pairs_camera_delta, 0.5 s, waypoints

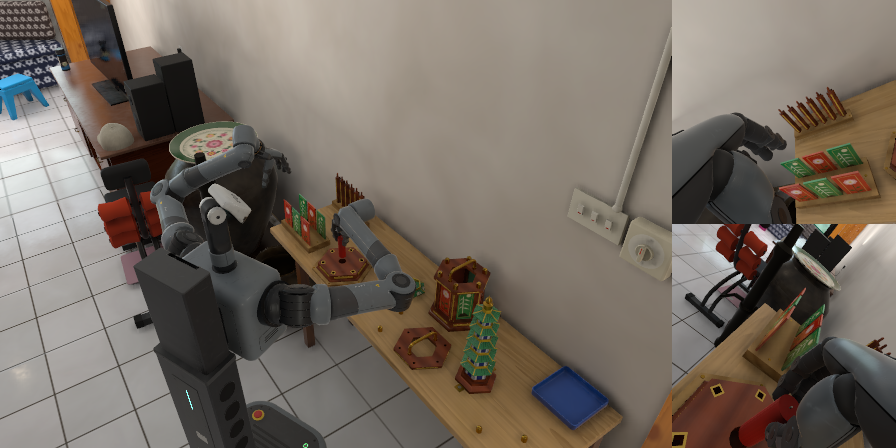R 21 59 1962, 2 78 63, -53 -52 67, 19, tips 17 30 123, 25 66 124, 6 65 124, -13 42 57. L -213 -166 1904, 4 80 59, -57 51 -64, 96, tips 17 13 122, 29 -106 123, 6 -107 125, -18 -107 121. Base. Camera 1345, -4 -80 -59

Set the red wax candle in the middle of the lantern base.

R: position x=+0 y=+7 z=+5 rotation rx=+0.6 ry=-0.1 rz=+0.1 grip=-15 thumb thumb_x=+2 thumb_y=+15 thumb_z=-4 index index_x=-1 index_y=-7 index_z=-2 middle middle_x=+0 middle_y=-6 middle_z=-2 ring ring_x=+0 ring_y=-1 ring_z=+0 | L: position x=+0 y=+0 z=+0
